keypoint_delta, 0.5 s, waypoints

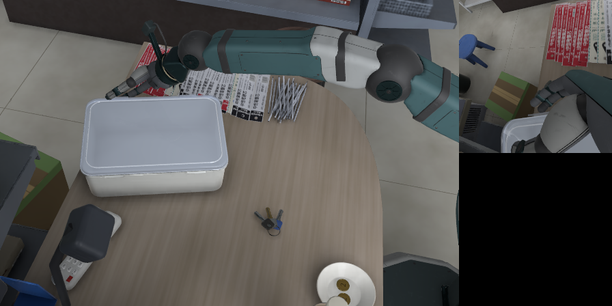R -198 759 792, -85 43 -29, 8 66 74, 57, tips 15 11 124, 21 82 125, 4 83 125. Camera 871, 5 76 64, 100 -6 0

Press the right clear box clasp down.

R506464515504486464505527531t500477499i500524498m500524500
